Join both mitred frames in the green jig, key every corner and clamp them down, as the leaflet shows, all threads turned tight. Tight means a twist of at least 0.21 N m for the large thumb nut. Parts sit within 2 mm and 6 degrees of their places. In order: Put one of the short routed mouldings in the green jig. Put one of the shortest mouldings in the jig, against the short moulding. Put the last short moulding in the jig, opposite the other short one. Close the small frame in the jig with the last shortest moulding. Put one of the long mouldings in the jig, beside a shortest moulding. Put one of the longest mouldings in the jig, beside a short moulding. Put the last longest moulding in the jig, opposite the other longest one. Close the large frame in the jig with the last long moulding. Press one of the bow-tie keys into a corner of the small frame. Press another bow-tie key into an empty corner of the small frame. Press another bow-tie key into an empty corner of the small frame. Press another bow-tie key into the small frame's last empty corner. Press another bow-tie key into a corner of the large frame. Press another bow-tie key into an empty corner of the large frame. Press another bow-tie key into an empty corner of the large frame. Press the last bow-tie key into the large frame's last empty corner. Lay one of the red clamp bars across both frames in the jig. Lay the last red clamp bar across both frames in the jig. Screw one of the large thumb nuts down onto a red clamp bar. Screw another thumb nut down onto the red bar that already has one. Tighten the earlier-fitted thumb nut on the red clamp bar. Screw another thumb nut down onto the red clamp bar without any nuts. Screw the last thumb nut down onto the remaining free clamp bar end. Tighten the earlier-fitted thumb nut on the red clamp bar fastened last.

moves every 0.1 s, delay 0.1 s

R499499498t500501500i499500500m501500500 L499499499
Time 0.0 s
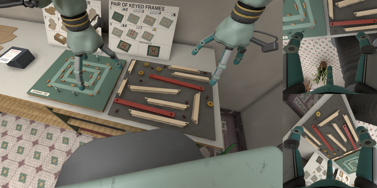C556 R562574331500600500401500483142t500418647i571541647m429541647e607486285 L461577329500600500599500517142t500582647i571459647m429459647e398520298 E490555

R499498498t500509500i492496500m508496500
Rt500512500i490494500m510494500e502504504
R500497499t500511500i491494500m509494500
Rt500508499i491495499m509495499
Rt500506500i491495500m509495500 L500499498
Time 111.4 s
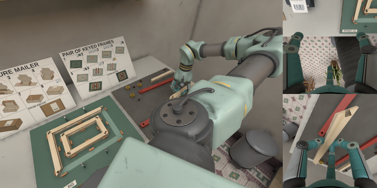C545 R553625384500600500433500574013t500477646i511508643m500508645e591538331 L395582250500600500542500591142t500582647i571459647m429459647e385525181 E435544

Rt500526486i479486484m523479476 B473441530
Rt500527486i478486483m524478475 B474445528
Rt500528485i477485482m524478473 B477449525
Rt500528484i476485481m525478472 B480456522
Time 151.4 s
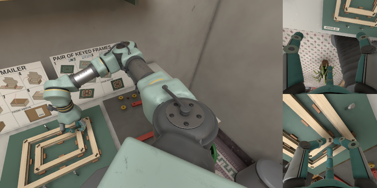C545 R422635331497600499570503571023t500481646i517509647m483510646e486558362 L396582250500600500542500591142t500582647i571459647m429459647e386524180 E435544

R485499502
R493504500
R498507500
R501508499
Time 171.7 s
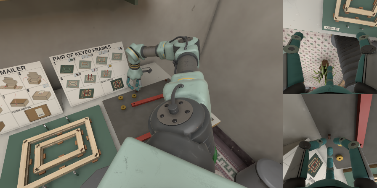C545 R491639406500600500466500406023t500481647i517510647m483510647e543556364 L396582250500600500542500591142t500582647i571459647m429459647e386524180 E435544

R500516499
R500512499
R501507499
hold
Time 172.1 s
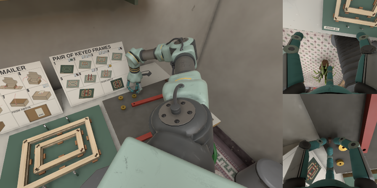C545 R491644406500600500468500405023t500481647i517510647m483510647e541557365 L396582250500600500542500591142t500582647i571459647m429459647e386524180 E435544

R501500498
R500499498
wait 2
Rt500505500i495497500m505497500
hold
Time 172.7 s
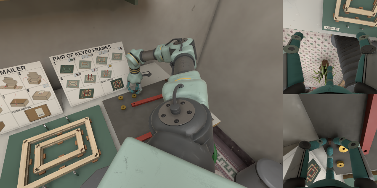C545 R491645406500600500468500405023t500481647i517510647m483510647e541557365 L396582250500600500542500591142t500582647i571459647m429459647e386524180 E435544

Rt500505500i495497500m505497500
Rt500505500i495497500m505496500
Rt500505500i495497500m505497500
Rt500505500i495497500m506497500
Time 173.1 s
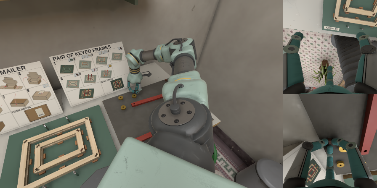C545 R491645406500600500468500405009t500488647i511506647m489506647e541557365 L396582250500600500542500591142t500582647i571459647m429459647e386524180 E435544

Rt500500499i499499499m506497499
Rt500502499i497498498m503498498
Rt500506497i493495495m505497496
Rt500509496i490494494m507496495
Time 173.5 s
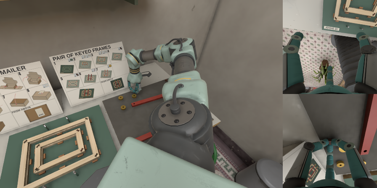C545 R491645406500600500468500405004t500489647i510506647m494504647e541557365 L396582250500600500542500591142t500582647i571459647m429459647e386524180 E435544

Rt500506497i493495496m504498497
Rt500505498
hold
hold
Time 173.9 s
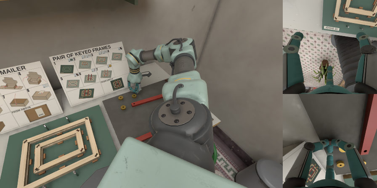C545 R491645406500600500468500405003t500490647i509506647m494504646e541557365 L396582250500600500542500591142t500582647i571459647m429459647e386524180 E435544

R501491499
R501478499
R500463498
R498452496501499500500
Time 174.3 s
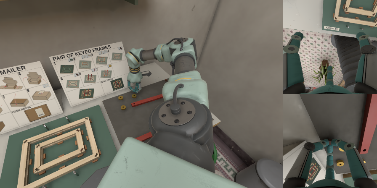C545 R491641406500600500468500405003t500490647i509506647m494504646e543556364 L396582250500600500542500591142t500582647i571459647m429459647e386524180 E435544

R489451488501496500500
R477458476500492500500
R463471464500489500500t500506497i493493496m505497498
R455483457500487499500t500507496i492493495m506497497
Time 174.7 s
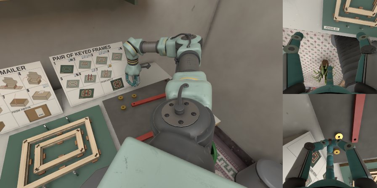C545 R486626402500600501473500404003t500490647i509506647m494504646e544553364 L395582250500600500542500591142t500582647i571459647m429459647e386524180 E435544

R450491453500485499500
R449496451500485500500
R448498450500484500500
R449498450500484500500
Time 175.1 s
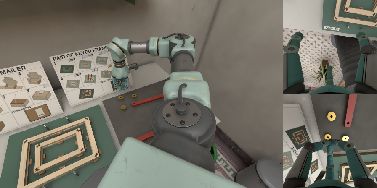C545 R469624386501600501490501401002t500490646i509506647m494504646e535555366 L396582250500600500542500591142t500582647i571459647m429459647e386524180 E435544

R449498451500484500500e453504505
R449498451500485500500
R448499451500484500500
R448499450500484500500
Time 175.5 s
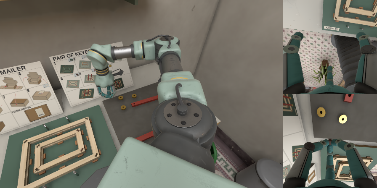C545 R451624370501600501509501400002t500490646i509506647m494504646e519556368 L396582250500600500542500591142t500582647i571459647m429459647e386524180 E435544

R448499450501484500500
R449498450501485500500
R449498451501485500500
R449498451500484500500
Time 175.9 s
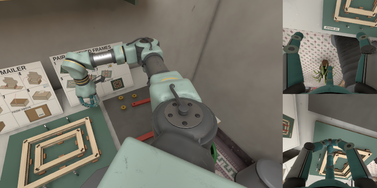C545 R434624354501600502527502404002t500490646i509506647m494504646e500558366 L396582250500600500542500591142t500582647i571459647m429459647e386524180 E435544

R449499451500484500500
R448499450500484500500
R448499450501485500500i492492495m505497497
R448498450501484500500
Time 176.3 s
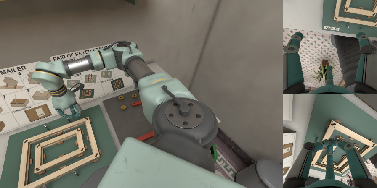C545 R416624338501600502545502411002t500490646i509506647m494504646e479559358 L396582250500600500542500591142t500582647i571459647m429459647e386524180 E435544

R449499451501484500500
R450499452500485500500
R453501454500486500500
R457504457500487500500
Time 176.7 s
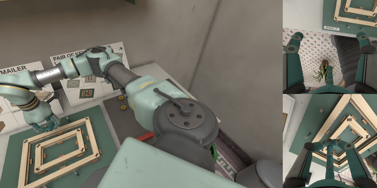C545 R398624321501600503560502420002t500490646i509505647m494504646e460559346 L396582250500600500542500591142t500582647i571459647m429459647e387524180 E435544

R465508465501489500500
R476512476501492500500
R487512486
R494509493500498501500
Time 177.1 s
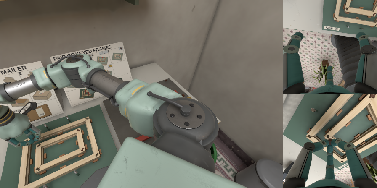C545 R387628310502600504570502428002t500490646i509505647m494504646e450560336 L396582250500600500542500591142t500582647i571459647m429459647e387524181 E435544

hold
hold
hold
Ri491492494m504498498
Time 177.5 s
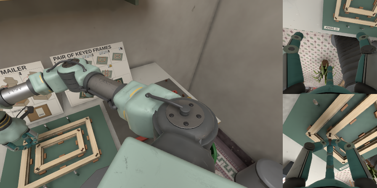C545 R385629309501600504570502429002t500490646i509505647m494504646e449561335 L396582250500600500542500591142t500582647i571459647m429459647e387524180 E435544

hold
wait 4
R502499500
R503499500
hold
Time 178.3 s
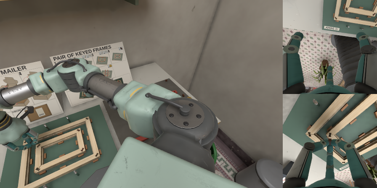C545 R385629309501600504570502429002t500490646i509505647m494504646e450561335 L396582250500600500542500591142t500582647i571459647m429459647e387524180 E435544

R502499500
hold
hold
R502506501500500499500
R502513501499500499500
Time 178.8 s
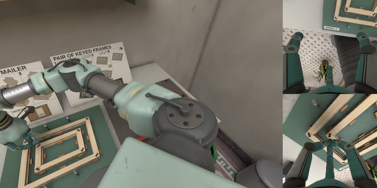C545 R386630310501600504570502429002t500490646i509505647m494504646e450562335 L396582250500600500542500591142t500582647i571459647m429459647e387524180 E435544

R502518502
R501517502499500499500
R501511502
R501506500
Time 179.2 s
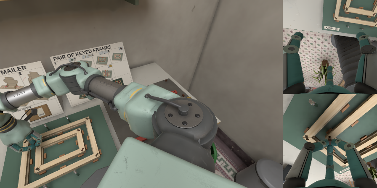C545 R386636310502600503570500429002t500490646i509505647m494504646e450565334 L396582250500600500542500591142t500582647i571459647m429459647e387524180 E435544

R501501500
hold
hold
hold
hold
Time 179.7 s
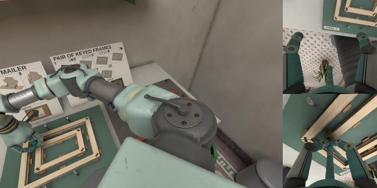C545 R386637310503600503570500429002t500490646i509505647m494504646e450566334 L396582250500600500542500591142t500582647i571459647m429459647e387524180 E435544

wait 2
R501500499499501501500
R501501499
R502501499499499501500
R503501499500497500500
R501500500500501500500
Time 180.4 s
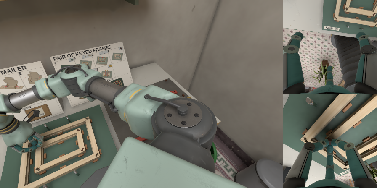C545 R386637310502600502570500429002t500490646i509505647m494504646e450566334 L396582250500600500542500591142t500582647i571459647m429459647e387524180 E435544

R499500500500505500500
R500500500500502500500
R502500500500497500500
R502500499500498500500
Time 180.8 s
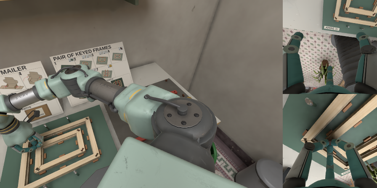C545 R385638310502600502569500428002t500490646i509505647m494504646e450567334 L396582250500600500542500591142t500582647i571459647m429459647e387524180 E435544

R501499499500503501500
R501499499500503500500
R502500499500500500500
R502500500500498500500
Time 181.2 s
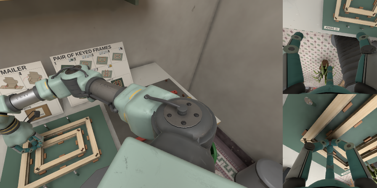C545 R386638310502600502568500427002t500490646i509505647m494504646e450567334 L396582250500600500542500591142t500582647i571459647m429459647e387524180 E435544

hold
hold
hold
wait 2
Rt500504498i496495497m502499499
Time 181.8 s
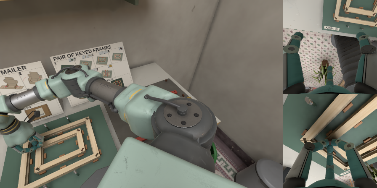C545 R386638310502600502570500428002t500490646i509505646m494504646e450567334 L396582250500600500542500591142t500582647i571459647m429459647e387524180 E435544

R501499499t500499500i499500500m501500500
Rt500498500i501501500m499501500
Rt500497500i502501500m497502500
R502499500t500497500i504502500m496502500
Rt500492500i508504500m491505500
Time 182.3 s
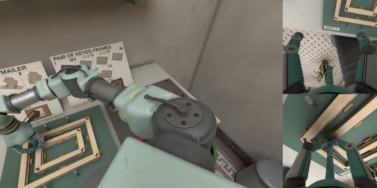C545 R386638310502600502570500428007t500487646i510506646m492505646e450567334 L396582250500600500542500591142t500582647i571459647m429459647e387524180 E435544

Rt500491500i508504500
Rt500492500i505503500
Rt500498500i502501500
Rt500501500m497501501
